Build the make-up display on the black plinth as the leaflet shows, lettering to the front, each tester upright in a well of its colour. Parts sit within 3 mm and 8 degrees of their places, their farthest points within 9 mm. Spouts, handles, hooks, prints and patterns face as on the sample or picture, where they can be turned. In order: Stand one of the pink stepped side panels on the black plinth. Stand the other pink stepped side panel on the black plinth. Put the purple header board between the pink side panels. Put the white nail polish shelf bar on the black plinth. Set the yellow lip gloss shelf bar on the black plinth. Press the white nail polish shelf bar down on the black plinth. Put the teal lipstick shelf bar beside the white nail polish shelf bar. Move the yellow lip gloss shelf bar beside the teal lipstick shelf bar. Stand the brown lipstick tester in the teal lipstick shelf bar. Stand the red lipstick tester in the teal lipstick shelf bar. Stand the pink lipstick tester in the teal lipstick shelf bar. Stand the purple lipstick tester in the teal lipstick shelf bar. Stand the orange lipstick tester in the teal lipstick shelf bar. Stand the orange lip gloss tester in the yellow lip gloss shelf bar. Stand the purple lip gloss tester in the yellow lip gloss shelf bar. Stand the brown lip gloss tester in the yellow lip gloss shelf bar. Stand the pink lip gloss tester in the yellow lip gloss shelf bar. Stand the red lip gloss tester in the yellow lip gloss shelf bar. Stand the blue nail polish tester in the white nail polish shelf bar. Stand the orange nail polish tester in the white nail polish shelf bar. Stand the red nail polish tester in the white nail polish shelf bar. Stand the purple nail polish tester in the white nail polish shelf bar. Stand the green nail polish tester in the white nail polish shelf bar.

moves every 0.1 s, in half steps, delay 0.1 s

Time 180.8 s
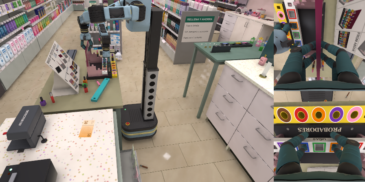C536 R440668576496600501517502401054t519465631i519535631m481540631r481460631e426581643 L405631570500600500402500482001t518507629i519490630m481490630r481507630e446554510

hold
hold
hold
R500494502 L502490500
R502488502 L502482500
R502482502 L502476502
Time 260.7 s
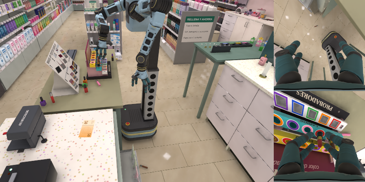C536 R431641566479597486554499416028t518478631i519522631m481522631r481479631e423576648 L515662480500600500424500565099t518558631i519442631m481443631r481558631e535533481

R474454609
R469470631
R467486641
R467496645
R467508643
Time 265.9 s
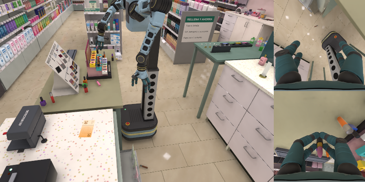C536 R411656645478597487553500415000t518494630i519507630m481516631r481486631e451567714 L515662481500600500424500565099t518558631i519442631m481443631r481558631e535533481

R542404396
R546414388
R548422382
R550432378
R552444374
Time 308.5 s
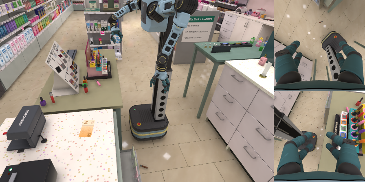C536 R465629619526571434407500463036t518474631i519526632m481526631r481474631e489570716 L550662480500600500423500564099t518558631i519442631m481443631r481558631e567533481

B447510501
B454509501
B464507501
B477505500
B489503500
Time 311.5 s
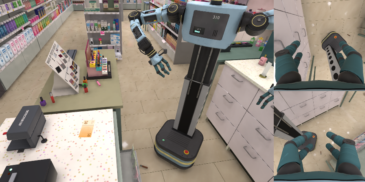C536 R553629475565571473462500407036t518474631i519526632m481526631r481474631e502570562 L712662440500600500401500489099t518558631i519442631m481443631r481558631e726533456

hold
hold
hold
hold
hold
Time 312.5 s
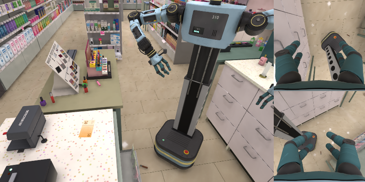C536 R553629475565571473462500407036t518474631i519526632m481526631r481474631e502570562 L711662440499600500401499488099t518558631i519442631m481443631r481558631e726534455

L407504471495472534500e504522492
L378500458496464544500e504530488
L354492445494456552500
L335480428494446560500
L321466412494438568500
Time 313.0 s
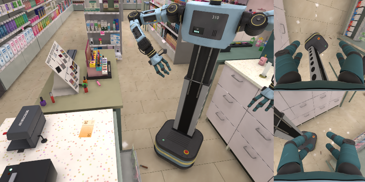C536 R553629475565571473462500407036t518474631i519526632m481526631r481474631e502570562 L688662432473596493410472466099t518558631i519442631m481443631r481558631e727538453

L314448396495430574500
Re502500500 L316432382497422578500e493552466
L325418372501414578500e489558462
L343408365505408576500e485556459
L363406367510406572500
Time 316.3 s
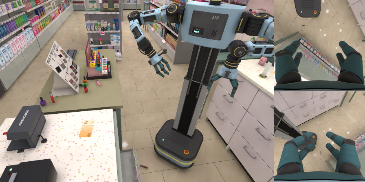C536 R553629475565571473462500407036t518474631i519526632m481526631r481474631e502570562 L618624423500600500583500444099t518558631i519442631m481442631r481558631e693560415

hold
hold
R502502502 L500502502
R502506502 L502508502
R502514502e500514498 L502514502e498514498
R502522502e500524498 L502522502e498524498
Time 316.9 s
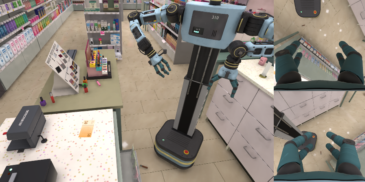C536 R553630475565571473462500407036t518474631i519526632m481526631r481474631e502570562 L618625423500600500583500444099t518558631i519442631m481442631r481558631e694560415

R502530502e500536498 L502530502e498534498
R500538502e500542500 L500538502e498540498
R500546502e500550498 L502548502e498548498
R500556502e500556498 L502556502e498556500
R502562502e500562498 L502562502e498560500
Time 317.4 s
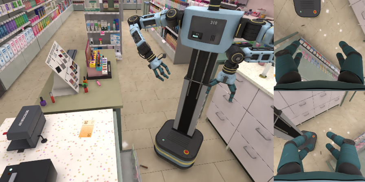C536 R553637475565571473462500407036t518474631i519526632m481526631r481474631e502577562 L618632423500600500583500444099t518558631i519442631m481442631r481558631e694566415

R502570500e500566496 L502570502e498564500
R502570500e500566496 L502570502e496564498
R502566502e500564498 L502568502e498564500
R502560502e500562500 L500560502e498562500
R502556502e500560500 L500556502e498560500
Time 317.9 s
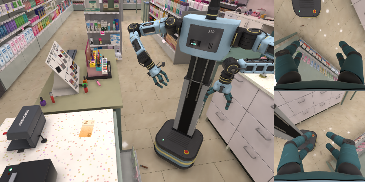C536 R553651475566571473462500407036t518474631i519526632m481526631r481474631e502590562 L618646423500600500583500444099t518558631i519442631m481442631r481558631e693579415

R502556502e500558498 L502554502e498558500
R502556502e500558498 L502556502e498556500
R502558502e500558498 L502558500e498558500
R500554502e500558498 L502556500e498556500
R500556502e500558498 L502556502e498558500
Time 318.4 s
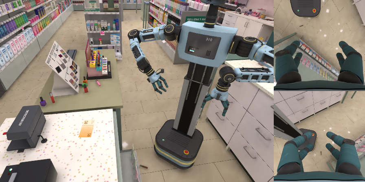C536 R553663475565571473462500407036t518474631i519526632m481526631r481474631e502602562 L618658423500600500583500444099t518558631i519442631m481442631r481558631e693591415

R500554502e500558498 L502554502e498556500
R502556502e500558498 L500556502e498558500
R502556502e500558498 L500556502e498556498
R502558500e500558498 L500558502e498558500
R502552500e500554498 L502552502e498554500
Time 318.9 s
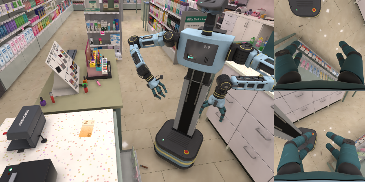C536 R553675475565571473462500407036t518474631i519526632m481526631r481474631e502613562 L618670423500600500583500444099t518558631i519442631m481442631r481558631e693603415

R502550502e500552498 L502550502e498552500
R502550502e500552500 L502550502e500552500
R500548502e500552500 L502548502e498550500
R500548502e500552498 L502548500e498550500
R500552502e500554498 L502552500e498552500
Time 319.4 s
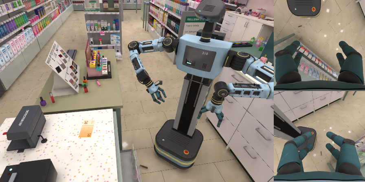C536 R553685475565571473462500407036t518474631i519526632m481526631r481474631e502624562 L618680423500600500583500444099t518558631i519442631m481442631r481558631e693613415

R502554502e500554498 L502554500e498554500
R502552500e500554498 L500552502e498554500
R502550500e500552498 L500550502e498552498
R502548502e500552498 L500550502e498552498
R500552502e500554500 L502552502e498554500
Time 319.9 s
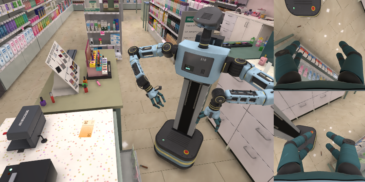C536 R553696475565571473462500407036t518474631i519526632m481526631r481474631e502635562 L618691423500600500583500444099t518558631i519442631m481442631r481558631e693624415

R500550502e500554500 L502550502e500552500
R500554502e500556498 L502554502e498554500
R502554502e500556498 L502554502e498556500
R502554502e500556498 L502554500e498556500
R502554500e500556498 L500552500e498556500
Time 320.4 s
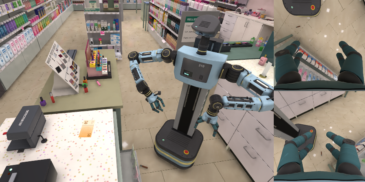C536 R553707475566571473462500407036t518474631i519526632m481526631r481474631e502646562 L618702423500600500583500444099t518558631i519442631m481442631r481558631e693635415

R502554500e500554498 L500552500e498554500
R500550502e500550498 L500550502e498550498
R500550502e500552500 L502550502e498550500
R500550502e500552500 L502552502e498552500
R502550502e500552498 L502552502e500552500
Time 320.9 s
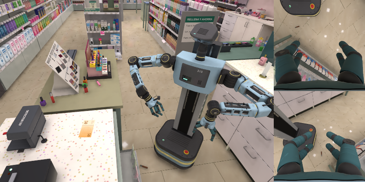C536 R553717475565571473462500407036t518474631i519526632m481526631r481474631e502656562 L618713423500600500583500444099t518558631i519442631m481442631r481558631e693646415

R502548500e500552498 L502550502e498552500
R502544500e500550500 L500544502e498550500
R500538500e500546500 L500538502e500546500
R502530502e498538500 L500530500e500538500
R500522502e498528500 L502522500e500526502
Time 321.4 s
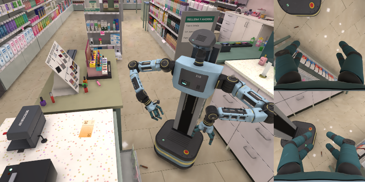C536 R553727475565571473462500407036t518474631i519526632m481526631r481474631e502667562 L618722423500600500583500444099t518558631i519442631m481442631r481558631e693656415

Le500516500
R500506502
hold
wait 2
R502502500 L500502502
R502508500e500508498 L500508502e498508498
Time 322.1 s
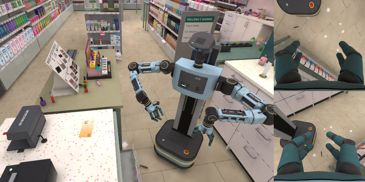C536 R553729475565571473462500407036t518474631i519526632m481526631r481474631e502670562 L618724423500600500583500444099t518558631i519442631m481442631r481558631e694659415

R502516502e500516498 L500516502e498516498
R500524502e500526500 L502524502e498524500
R500530502e500534500 L502530500e498532500
R500538500e500542500 L502538500e500540500
R502548502e500548498 L500548500e498548500
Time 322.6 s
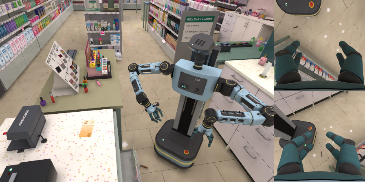C536 R553732475565571473462500407036t518474631i519526632m481526631r481474631e502673562 L618728423500600500583500444099t518558631i519442631m481442631r481558631e694663415

R502556500e500554498 L500556502e498554500
R502564502e500558498 L500564502e498558498
R500564502e500560498 L502564502e498560500
R500562502e500560498 L502562502e498560500
R500558500e500560498 L502560502e498560500
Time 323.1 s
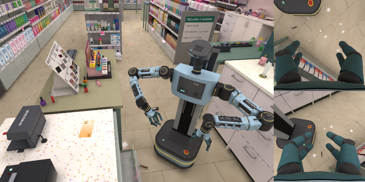C536 R553744475566571473462500407036t518474631i519526632m481526631r481474631e502684562 L618739423500600500583500444099t518558631i519442631m481442631r481558631e693673415

R502556500e500558498 L500556500e498558500
R502556500e500556498 L500556500e498556500
R502552502e500554500 L500552500e498552500
R500552502e500554500 L502552502e498554500
R500554502e500556500 L502554502e500554500
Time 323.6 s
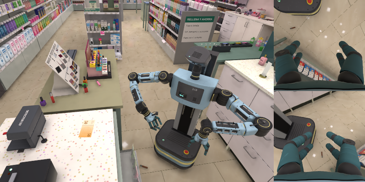C536 R553757475565571473462500407036t518474631i519526632m481526631r481474631e502698562 L618752423500600500583500444099t518558631i519442631m481442631r481558631e693687415

R500554500e500556500 L502554502e500556500
R500552500e500554498 L500552500e498554500
R502550500e500552498 L500550500e498552500
R502550502e500552498 L500550500e498550498
R502552502e500554500 L502552502e498552500
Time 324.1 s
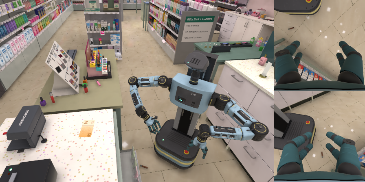C536 R553767475565571473462500407036t518474631i519526632m481526631r481474631e502707562 L618762423500600500583500444099t518558631i519442631m481442631r481558631e693696415

R500552500e500554500 L502552502e500554500
R500552500e500554498 L502552502e500554500
R500552500e500554498 L500552500e498554500
R500552502e500554500 L500552500e498552498
R500554502e500556500 L500556500e498556498
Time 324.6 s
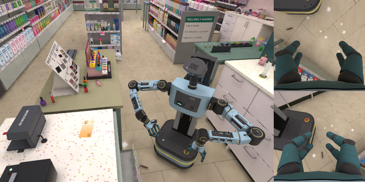C536 R553777475565571473462500407036t518474631i519526632m481526631r481474631e502718562 L618773423500600500583500445099t518558631i519442631m481442631r481558631e693707415

R502558502e500558500 L500558502e498558500
R502554500e500556498 L500554502e500556500
R502552500e500554498 L502550502e500554500
R500552500e500554498 L502552500e500554500
R500552502e500554500 L502554500e500554500
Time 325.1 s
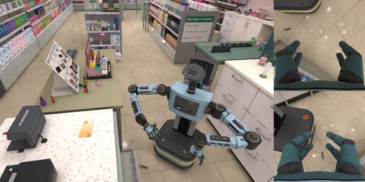C536 R553789475565571473462500407036t518474631i519526632m481526631r481474631e502729562 L618784423500600500583500444099t518558631i519442631m481442631r481558631e693718415

R500554502e500556500 L500556500e498556500
R500556500e500558500 L500556500e498556500
R500554500e500556498 L500552502e498556500
R500554500e500554498 L500552502e498554500
R502550502e500552500 L500550502e498552500
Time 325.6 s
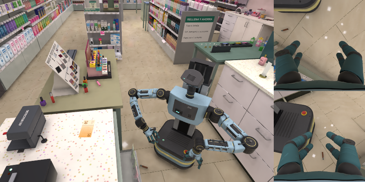C536 R553800475565571473462500407036t518474631i519526632m481526631r481474631e502740562 L618795423500600500583500445099t518558631i519442631m481442631r481558631e693729415

R502550502e500552500 L502550500e500552500
R500552500e500554500 L502552500e500554500
R500554500e500554498 L502554500e500554500
R500552500e500554498 L500552500e498552500
R502552500e500552500 L500552500e498552498
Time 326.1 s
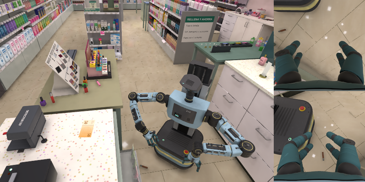C536 R553811475565571473462500407036t518474631i519526632m481526631r481474631e502751562 L618806423500600500583500444099t518558631i519442631m481442631r481558631e694740415

R500548500e500552500 L500550502e498552498
R500552502e500554500 L500552502e498554500
R500552502e500554500 L500552502e498554500
R500550502e500554500 L500550500e500552500
R502544500e500552500 L502544500e500552500
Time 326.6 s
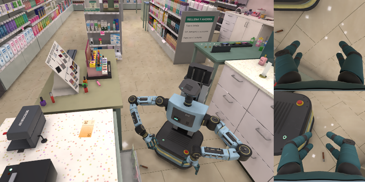C536 R553821475565571473462500407036t518474631i519526632m481526631r481474631e502762562 L618817423500600500583500445099t518558631i519442631m481442631r481558631e693751415

R500536500e500544500 L502536500e500544500
R500526500e500532500 L500526500e500534500
R500518500e500520500 L500516500e498520500
hold
hold
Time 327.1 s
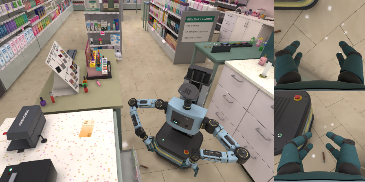C536 R553828475565571473462500407036t518474631i519526632m481526631r481474631e502770562 L618824423500600500583500444099t518558631i519442631m481442631r481558631e694759415

hold
hold
R500502502e500504500 L500504502e498504500
R500512502e500514500 L500512502e498514500
R500528500e500530500 L500530500e498530500
R500546500e500542498 L500546500e498542500
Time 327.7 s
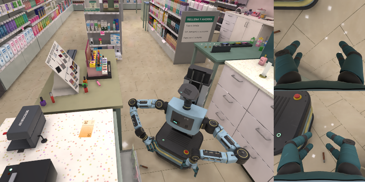C536 R553829475565571473462500407036t518474631i519526632m481526631r481474631e502771562 L618825423500600500583500445099t518558631i519442631m481442631r481558631e694760415

R500556500e500550496 L500558500e498550500
R502556500e500552498 L502556500e498550500
R502546500e500550500 L502546500e500548500
R502530500e498538502 L502530500e500538500
R500514502 L500514502
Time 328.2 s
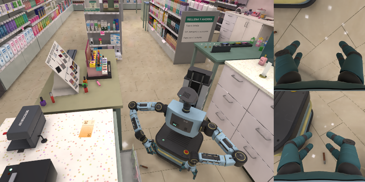C536 R553840475565571473462500407036t518474631i519526632m481526631r481474631e502782562 L618836423500600500583500444099t518558631i519442631m481442631r481558631e694771415

hold
hold
hold
R490516500t500503500i500497500m500497500r500503500
R478532499500498500500t500504499i500493498m500494498r500506498
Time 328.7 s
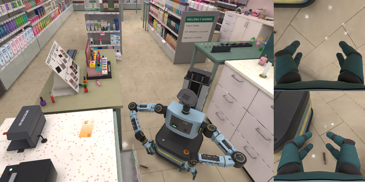C536 R553841475565571473462500407035t518474631i519526632m481526631r481474631e502782562 L618837423500600500583500445099t518558631i519442631m481442631r481558631e694772415

R460560499t500501500i500498500m500499500r500501500
R444582500500496500500t500501500m500499500r500501500
R432602500500496500500
R424612501500494500500
R422616503
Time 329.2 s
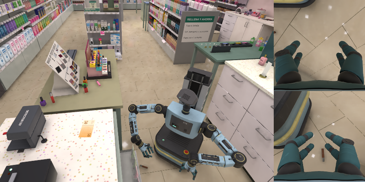C536 R544856475567570475465500406030t518477631i519523631m481523631r481477631e503787560 L618837423500600500583500444099t518558631i519442631m481442631r481558631e694772415

R424618503500496502500
R434618502500496502500
R446616502
R462610501
R476600501500498504500
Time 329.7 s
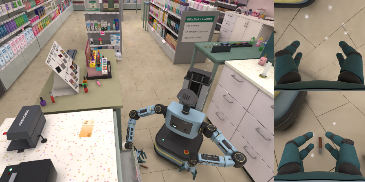C536 R530880475568570477468500405030t518477631i519523631m481523631r481477631e506799552 L618837423500600500583500444099t518558631i519442631m481442631r481558631e694772415

R488584500
R496564500
R498540500
hold
hold
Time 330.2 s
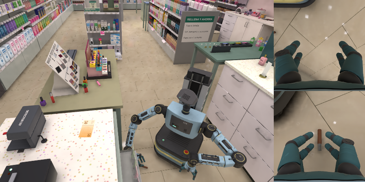C536 R527895476567570478469500405030t518477631i519523631m481523631r481477631e511808544 L618837423500600500583500444099t518558631i519442631m481442631r481558631e694772415

hold
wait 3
R502498498
R502498496
hold
R500500498
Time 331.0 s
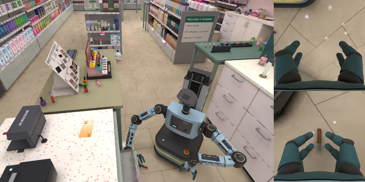C536 R528895475567571478468500405030t518477631i519523631m481523631r481477631e511808544 L618837423500600500583500444099t518558631i519442631m481442631r481558631e694772415

hold
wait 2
R502510502
R502522502e505508484
R502530502
R500530502
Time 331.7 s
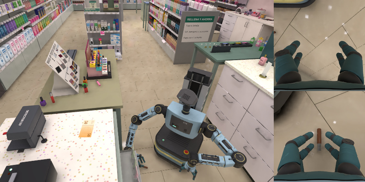C536 R528896475567571478469500405030t518477631i519523631m481523631r481477631e512809543 L618837423500600500583500444099t518558631i519442631m481442631r481558631e694772415

R500524500
R500518500t500505500i500494500m500495500r500505500
R500512500
Rt500505500i500494500m500495500r500505500
Rt500505500i500494500m500495500r500505500
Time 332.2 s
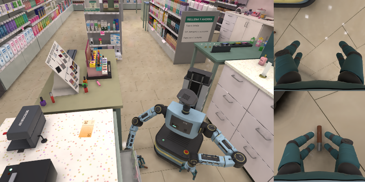C536 R528901475567571478468500405021t518481631i519519631m481520631r481480631e514811540 L618837423500600500583500444099t518558631i519442631m481442631r481558631e694772415

R500500500t500505500i500494500m500495500r500505500
Rt500505500i500494500m500495500r500505500
Rt500505500i500494500m500495500r500505500
Rt500505500i500494500m500500499r500501500
Rt500505500i500494500m500500499r500500499
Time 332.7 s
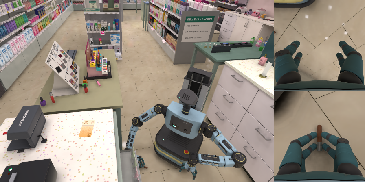C536 R528901475567571478468500405008t518488631i519512631m481515631r481485631e514811540 L618837423500600500583500444099t518558631i519442631m481442631r481558631e694772415

Rt500505500i500494500
Rt500505500
Rt500502499i500496498m500496499r500505499
Rt500505497i500490495m500490497r500511497
Rt500501498i500495497m500495499r500506499
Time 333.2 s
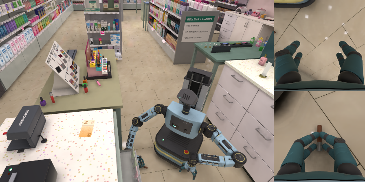C536 R528902475567571478468500405000t518493632i519507632m481516631r481484631e514811540 L618837423500600500583500444099t518558631i519442631m481442631r481558631e694772415

hold
hold
Rr500505498
R500492500
R500480500
R500464496500500502500
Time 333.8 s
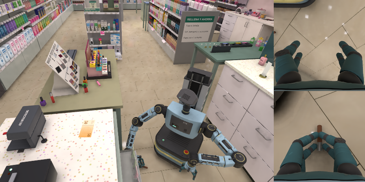C536 R528901475567571478469500405000t518492630i519505631m481515631r481486631e514811540 L618837423500600500583500444099t518558631i519442631m481442631r481558631e694772415

R502448492498496506500
R505442484495490516500
R509440476491484524500
R511444468487478532500
R513444464487476536500i500497498
